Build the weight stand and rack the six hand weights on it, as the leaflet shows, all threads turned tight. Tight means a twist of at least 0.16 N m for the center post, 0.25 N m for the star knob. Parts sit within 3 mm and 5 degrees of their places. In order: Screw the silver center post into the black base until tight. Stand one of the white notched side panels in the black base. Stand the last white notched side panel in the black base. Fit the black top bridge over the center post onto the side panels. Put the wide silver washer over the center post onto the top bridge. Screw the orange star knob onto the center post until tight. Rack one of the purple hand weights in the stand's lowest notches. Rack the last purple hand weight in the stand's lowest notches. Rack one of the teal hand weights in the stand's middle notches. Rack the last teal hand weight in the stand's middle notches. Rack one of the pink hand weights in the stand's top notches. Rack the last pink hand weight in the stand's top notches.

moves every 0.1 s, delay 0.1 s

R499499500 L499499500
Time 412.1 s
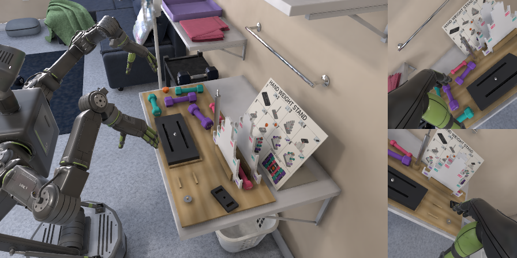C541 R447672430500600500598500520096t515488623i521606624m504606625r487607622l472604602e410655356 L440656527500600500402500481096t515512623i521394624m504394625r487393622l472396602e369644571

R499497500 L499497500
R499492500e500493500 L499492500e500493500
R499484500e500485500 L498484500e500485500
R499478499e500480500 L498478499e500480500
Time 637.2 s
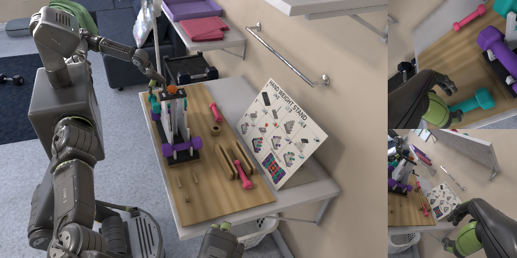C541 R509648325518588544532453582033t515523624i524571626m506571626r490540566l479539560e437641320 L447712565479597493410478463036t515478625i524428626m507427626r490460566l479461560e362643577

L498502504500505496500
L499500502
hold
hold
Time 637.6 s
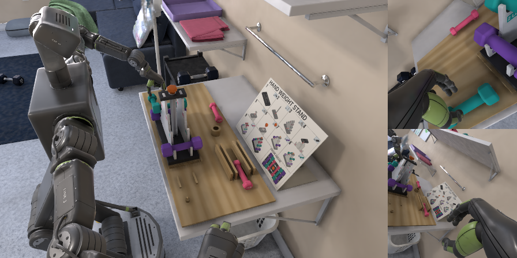C541 R509648325518588544532453582033t515523624i524571626m506571626r490540566l479539560e437641320 L445714567484599495406483471036t515478625i524428626m507427626r490460566l479461560e359638576

hold
hold
L497514499500500501500
L495527497
L495530497
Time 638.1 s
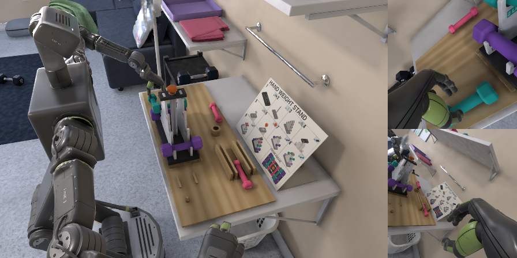C541 R509648325518588544532453582033t515523624i524571626m506571626r490540566l479539560e437641320 L445718567483598495406482471036t515478625i524428626m507427626r490460566l479461560e359639577

L495526499t500493500i500506500m499507500
L496521499t500496499i500503500m499503499
L497515500t501482496i499509498m499509497r500500498l500500498
L498507500500499500500t500496500i500506500m500506500r500500501l500500499
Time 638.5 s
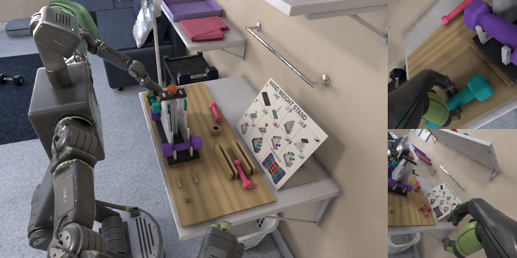C541 R509648325518588544532453582033t515523624i524571626m506571626r490540566l479539560e437641320 L443729566483598495406482471027t515474624i524431625m506432625r490460566l479461560e361643577

L499502500t500502500i500501500m501500500r500500501
Lt501486496i499508498m500507498r500500499l500500499
Lt504468487i498515495m499514493r500500497l501500498
Lt505460480i497519492m499519491
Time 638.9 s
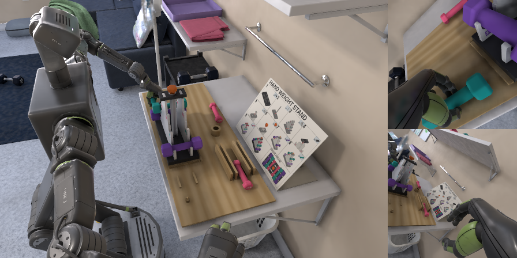C541 R509648325518588544532453582033t515523624i524571626m506571626r490540566l479539560e437641320 L443730566483598495406482470023t515472624i524434625m506434625r490460566l478461559e361644577

Lt505462481i497519493r500500497l501499497
L501498501t505461481i497521492m499520491r500500497
Ll500500498
Lr500500497l500500498
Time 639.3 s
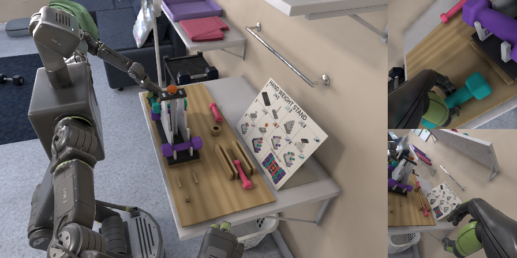C541 R509648325518588544532453582033t515523624i524571626m506571626r490540566l479539560e437641320 L443730566483598495406482470020t515469623i523435625m505435624r490460561l479460555e361644577

Ll500500498
hold
Lr500499498l500499498
L500491500
L499478500
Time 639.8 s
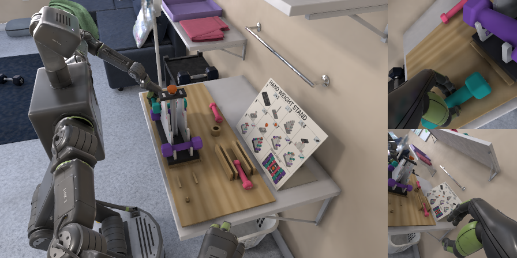C541 R509648325518588544532453582033t515523624i524571626m506571626r490540566l479539560e437641320 L443730566483598495406482470019t515469623i523435625m505435624r490460559l479460553e362644577

L502465498500502500500r500499499l500499499
L504456492500505502500
L507453485499507505500
L510451480498510507500r499499499
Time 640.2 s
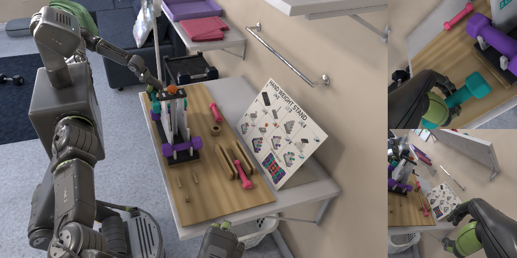C541 R509648326518588544532453582033t515523624i524571626m506571626r490540566l479539560e437641320 L444718564481598495406480473020t515469623i523434625m505435625r490459557l478459551e360640577

L511450477498512507500
L511449477499512508500
L511449477499512508500
L511449476499512508500
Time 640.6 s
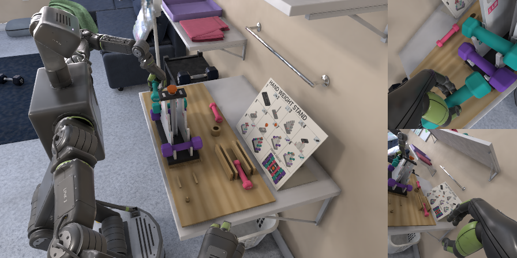C541 R509648325518588544532453582033t515523624i524571626m506571626r490540566l479539560e437641320 L448697555469595497405469490020t515469623i523434625m505435625r490458556l478458551e367647578

L511450476499512508500
L511450475500512509500e559503497
L511450475501512509500e559483494
L512450474501513508500e555471491
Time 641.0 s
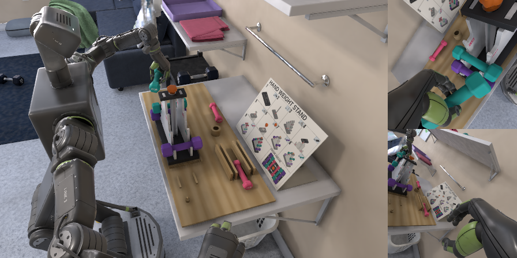C541 R509648325518588544532453582033t515523624i524571626m506571626r490540566l479539560e437641320 L452679546460591501409460506020t515469623i523434625m505435625r490458556l478458551e391654578

L512451472501514509500e549461489
L512453470502514509500t504462481r500499499e541449485
L513456467504515510500e537442480
L515459464504517510500e536442472
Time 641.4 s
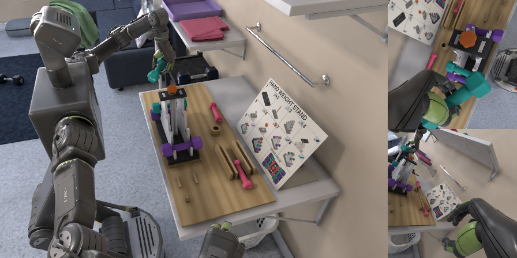C541 R509648325518588544532453582033t515523624i524571626m506571626r490540566l479539560e437641320 L457658534448585513419447523019t515469623i523434625m505434625r490458556l478458551e412637573

L516464461505519510500e535445464
L515472460506519510500e533450458
L515480461507519510500e530457454
L514486461507519510500e528464450
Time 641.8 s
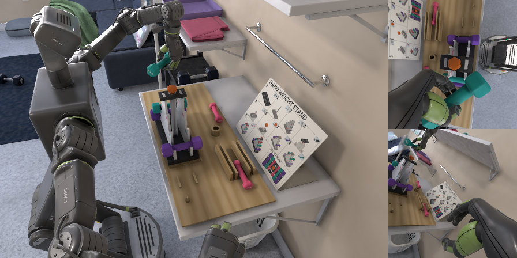C541 R509648325518588544532453582033t515523624i524571626m506571626r490540566l479539560e437641320 L465641516441572537440430539019t515468623i523434625m505434625r490457556l478458551e428613558

L514493461508519509500e527472446
L513499461509519508500t503463482m501521490e524479444
L513507460510519508500e521484441
L513516460511519507500e519489438
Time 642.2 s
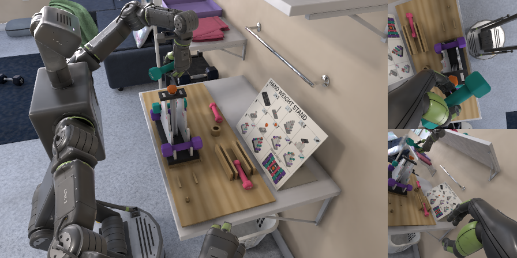C541 R509648325518588544532453582033t515523624i524571626m506571626r490540566l479539560e437641320 L472638500446557562464418544019t515468623i523434625m506434625r490457556l478458551e439600535

L511527464510518506500e520504445
L509537470509516504500e525526460
L507545477507513503500t506464482m496524489e527540473
L505549483505509502500e523544480
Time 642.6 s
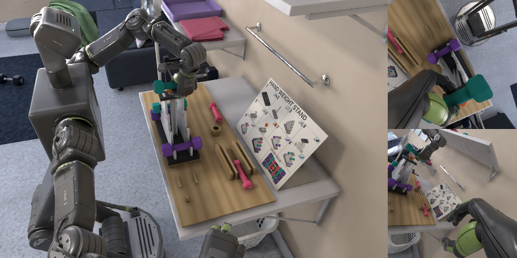C541 R509648325518588544532453582033t515523624i524571626m506571626r490540566l479539560e437642320 L478647485459542581482409538019t513467623i524434625m509432625r490457556l478458551e449603512

L503550488504506500500e518544485
L501550491503504500500t508465482m499524488e515546488
L500547494502503500500e510542493
L499543496501503500500e507535492
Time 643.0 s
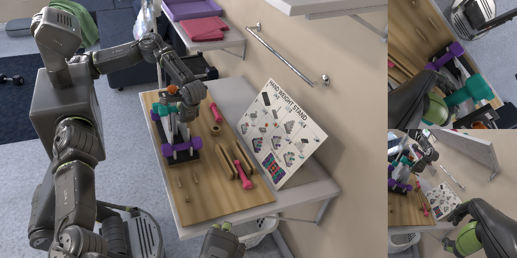C541 R510648325518588544532453582033t515523624i524571626m506571626r490540566l479539560e437642320 L481673478469533589490406532019t513467623i523434625m505432625r490457556l478458551e458623506

L499535497e504531494
L499527498500501500500t504465482i498525490e503528494
L499516499e501515495
hold
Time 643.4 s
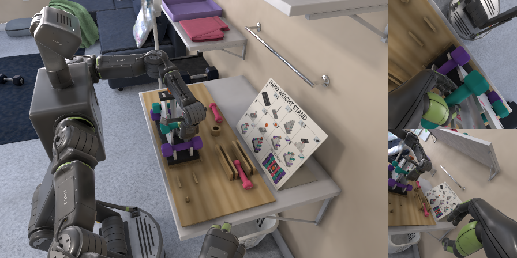C541 R509648325518588544532453582033t515523624i524571626m506571626r490540566l479539560e437642320 L482690476471531590492405530019t516467623i523432625m503434625r490457556l478458551e460637504

hold
hold
hold
Lt503466483i497525491
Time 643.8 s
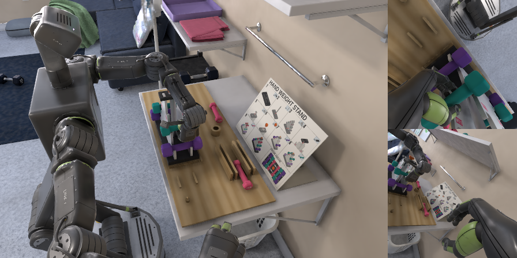C541 R509648325518588544532453582033t515523624i524571626m506571626r490540566l479539560e437641320 L482692476471531590492405530019t516467623i523433625m503434625r490457556l478458551e460638504

hold
L498497501
hold
hold
L498497500
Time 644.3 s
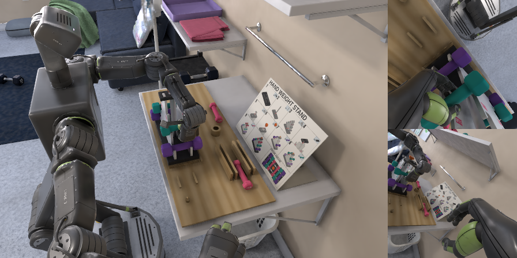C541 R509648325518588544532453582033t515523624i524571626m506571626r490540566l479539560e437641320 L482692476471531590492405530019t515467623i522432626m503434625r490457556l478458551e460638504

hold
L498498501t502466483i498526490
L496501506498501501500
L494505510496501503500
L495506511496501503500
L496506508497501502500
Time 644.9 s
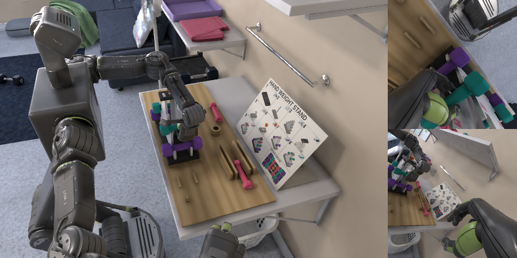C541 R509648325518588544532453582033t515523624i524571626m506571626r490540566l479539560e437641320 L481693478471533590494406533019t514467623i521432626m502433625r490457556l478458551e460639508

L497506504
L498506501
L498505500t502466483
L498505501t501474489i500520493m503519491e500508498
